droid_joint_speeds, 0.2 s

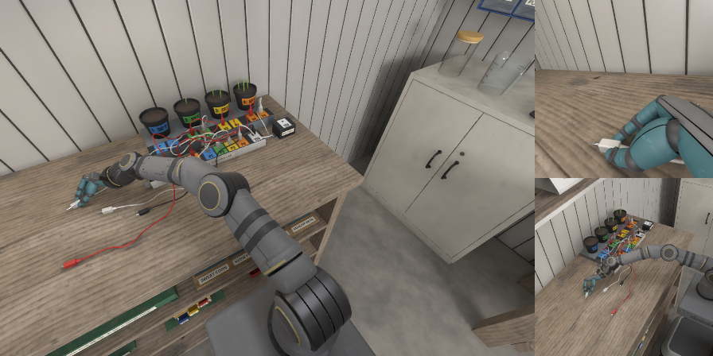R joints -5 72 40 46 27 29 -11, 631 382 11, -24 79 -56, 96 29 0, 2, tips 13 28 105, 13 49 106, 6 36 63. Torso joints 480. Base. Head -30 49. Camera 8 120 570, 57 -34 -75, -51 -86 0

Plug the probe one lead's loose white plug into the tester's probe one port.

[0.00, 0.00, 0.00, 0.00, 0.00, 0.00, 0.00, 1.00, 0.008, 0.062, -0.028, 0.009, -0.053, -0.028, 0.000, 0.000, -0.013, 0.000, 0.000, 0.000, 0.00, 0.00, 0.00]
